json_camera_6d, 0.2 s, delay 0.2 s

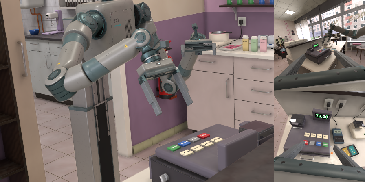R 125 51 1461, 40 89 -22, -80 22 -56, 128. L 279 -172 1963, -11 34 -93, -99 4 14, 128. Camera 708, -8 -96 -26
{"right": {"position": [0.125, 0.051, 1.461], "rotation": [0.449, -0.404, -0.797, -0.796, 0.223, -0.562], "gripper": 0.128}, "left": {"position": [0.279, -0.172, 1.963], "rotation": [-0.088, -0.939, -0.333, -0.990, 0.044, 0.137], "gripper": 0.128}}

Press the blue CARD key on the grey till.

{"done": true}
